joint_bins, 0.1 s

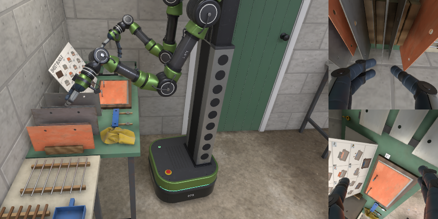R joints 34 -3 131 51 -87 143, 468 -319 989, 31 24 -92, -86 -33 -38, 126, tips 0 -75 145, 12 74 146, -12 74 147. L joints 1 19 106 -36 -82 -94, 689 280 1008, 61 -7 -79, 15 99 3, 27, tips 0 23 146, 12 -22 147, -12 -22 147. Torso joints 622. Base. Camera 536 1246 1583, -24 -80 -56, -97 25 5

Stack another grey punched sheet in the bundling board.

128 128 128 128 128 128 255 128 128 128 128 128 128 128 128 128 128 128 123 127 132 131 35 128 127 128 128 128 128 128 128 128 128 128 128 128
